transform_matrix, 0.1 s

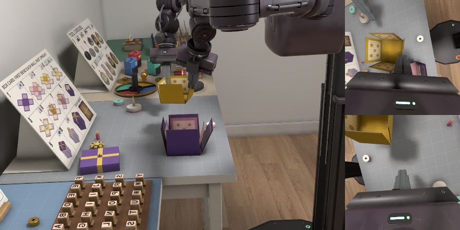R 463 -124 131, 6 40 -92, 99 -14 0, 0. L 373 40 178, 17 -41 -90, -92 27 -29, 0. Base. Camera 374 1267 568, 5 -93 -37, -100 -3 -6
right matrix: 0.132 0.990 0.058 0.463 0.906 -0.144 0.398 -0.124 0.403 0.000 -0.915 0.131; gripper: 0.000
left matrix: -0.367 -0.915 0.165 0.373 -0.869 0.274 -0.411 0.040 0.331 -0.295 -0.897 0.178; gripper: 0.000
base: 0.000 0.000 0.000

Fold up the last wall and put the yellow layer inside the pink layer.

right matrix: 0.132 0.989 0.059 0.462 0.906 -0.145 0.397 -0.124 0.402 0.002 -0.916 0.132
left matrix: -0.367 -0.915 0.166 0.372 -0.869 0.274 -0.411 0.040 0.331 -0.296 -0.896 0.178
base: 0.000 0.000 0.110
